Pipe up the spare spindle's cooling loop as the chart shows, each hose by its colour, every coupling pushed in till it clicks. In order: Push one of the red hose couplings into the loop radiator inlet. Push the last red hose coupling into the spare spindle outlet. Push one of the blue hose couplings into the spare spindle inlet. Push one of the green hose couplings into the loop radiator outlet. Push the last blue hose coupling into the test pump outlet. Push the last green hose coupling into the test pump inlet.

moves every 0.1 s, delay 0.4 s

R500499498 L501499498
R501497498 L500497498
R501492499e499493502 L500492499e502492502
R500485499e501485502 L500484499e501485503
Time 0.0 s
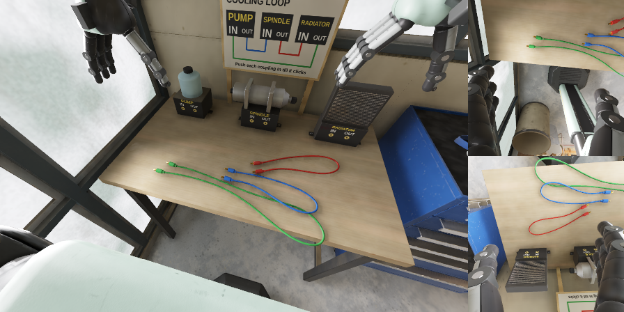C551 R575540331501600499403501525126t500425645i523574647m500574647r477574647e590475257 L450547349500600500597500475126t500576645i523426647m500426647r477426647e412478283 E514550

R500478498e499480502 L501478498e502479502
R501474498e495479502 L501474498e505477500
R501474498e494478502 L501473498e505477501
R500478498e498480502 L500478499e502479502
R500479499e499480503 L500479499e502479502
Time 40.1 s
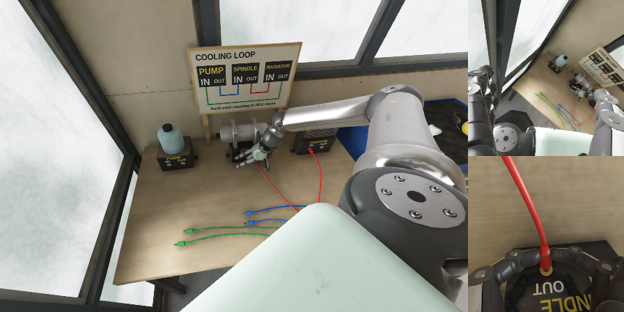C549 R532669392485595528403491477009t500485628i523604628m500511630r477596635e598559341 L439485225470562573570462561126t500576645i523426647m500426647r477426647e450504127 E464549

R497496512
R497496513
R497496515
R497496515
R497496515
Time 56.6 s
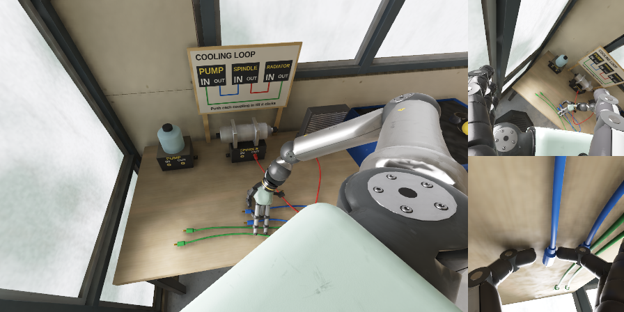C549 R522676332462589477527487405023t500479629i523601631m500520630r477601631e605561336 L439485225470562573570462561126t500576645i523426647m500426647r477426647e450504127 E464549

R501501497500501500500m500495500r500502498
Rt500503500m500495500
Rt500503500m500495500
Rt500503500m500498500
Rt500504498i500500499m500492496r500501499
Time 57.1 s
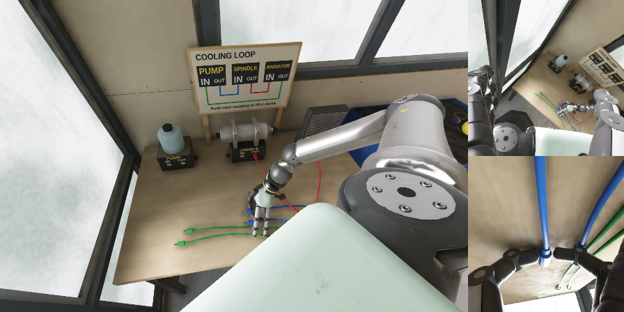C549 R523677330461589479523487403014t500483629i523601631m500515630r477601631e606561335 L439485225470562573570462561126t500576645i523426647m500426647r477426647e450504127 E464549

Rt500509494i500497502m500484490r500498501
Rt500514491i500494505m500477484r500495504
Ri500493506r500494505
Ri500492506m500477485r500496503
Ri500492506r500497502
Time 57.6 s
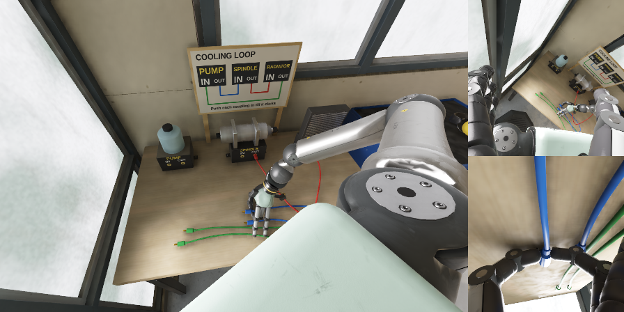C549 R523677330461589479523487403010t500485629i523600632m500512631r477599633e607561335 L439485225470562573570462561126t500576645i523426647m500426647r477426647e450504127 E464549

Rr500497502
Rt500515490i500494505m500477484r500497502
hold
Ri500505495r500505496
Ri500505496r500507495
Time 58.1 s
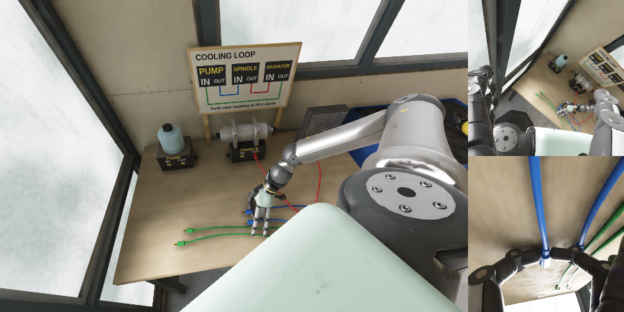C549 R523676330461589478523486404009t500485629i523598633m500512631r477590640e606561335 L439485225470562573570462561126t500576645i523426647m500426647r477426647e450504127 E464549

R499501500i500505496r500508494
Rr500508493
Rr500507494
Ri500502498r500507494
hold
hold
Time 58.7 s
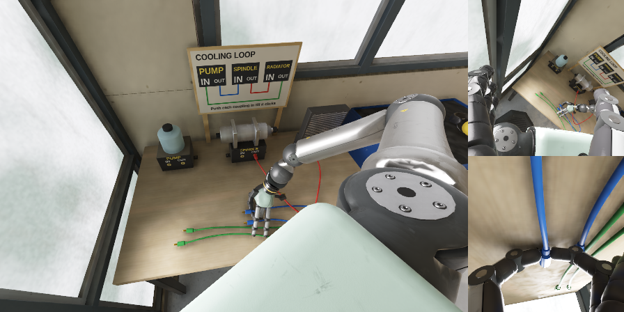C549 R523677330461589479523487403009t500485629i523603629m500512631r477597634e606561335 L439485225470562573570462561126t500576645i523426647m500426647r477426647e450504127 E464549

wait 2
R499492499
R500482499499501500500
R500478500499504499500
R499478500500508499500
R499476505500515500500
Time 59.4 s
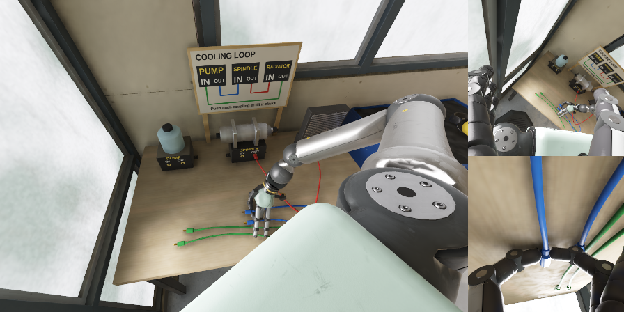C549 R523676330461589479523487403009t500485629i523604628m500512631r477604628e607561334 L439485225470562573570462561126t500576645i523426647m500426647r477426647e450504127 E464549

R499474511500521500500
R497478524500526499500
R495484535500531499500
R494491544499534499500
R494497548499536499500
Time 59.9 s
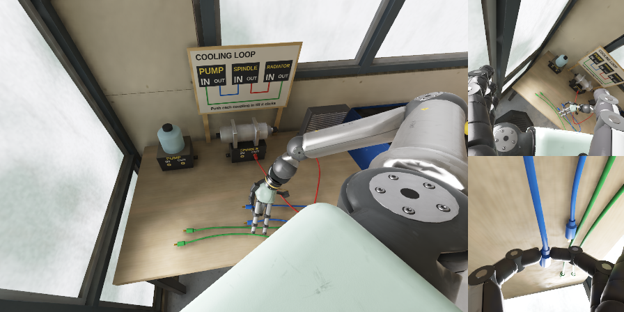C549 R523664332458590485505486401009t500485629i523604628m500512631r477604628e614556328 L439485225470562573570462561126t500576645i523426647m500426647r477426647e450504127 E464549

R493499548499537499500
R493499548500537499500
R494502545500534499500
R494504541499532500500e476504520
R495508533499528500500e475504519
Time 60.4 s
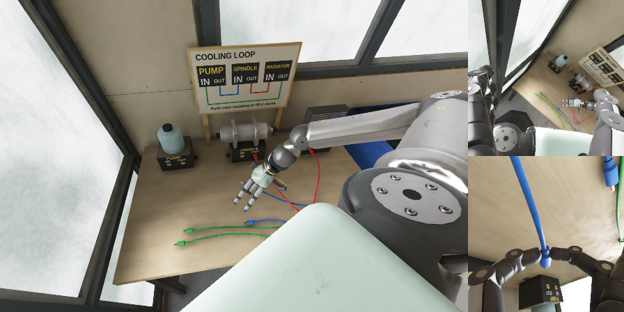C549 R520659354459591511447486417009t500485629i523604628m500512631r477604628e612556330 L439485225470562573570462561126t500576645i523426647m500426647r477426647e450504127 E464549

R496511526500523499500e477505517
R497513518500515499500
R498513513500509500500
R499512509500505500500
R499511507
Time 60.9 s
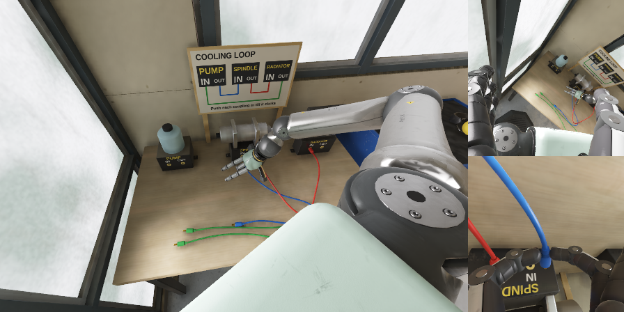C549 R518662377473591530409486461009t500485629i523604628m500512631r477604628e600559340 L439485225470562573570462561126t500576645i523426647m500426647r477426647e450504126 E464549

R499506504
hold
hold
hold
R500499499500501500500
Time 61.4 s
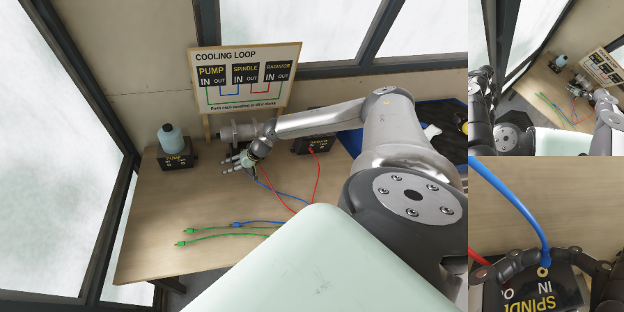C549 R517669383477592533405486473009t500485629i523604628m500512631r477604628e595562343 L439485225470562573570462561126t500576645i523426647m500426647r477426647e450504126 E464549

R500498501499501500500
R500497503498501500500
R500496503498502500500
R500497502498502500500
R500497502498502499500
